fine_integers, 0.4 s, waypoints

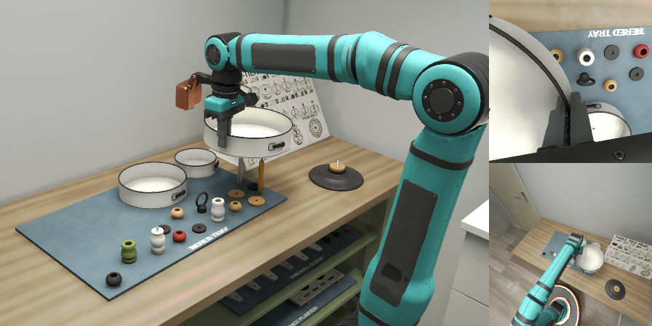R 395 338 960, -1 1 -100, -85 52 2, 3. Camera -835 310 1497, 90 -2 -43, 0 -100 4
39488,33789,96044,15333,-27374,-236,300

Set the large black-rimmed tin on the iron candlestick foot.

46813,17691,95461,16139,-26914,20,0
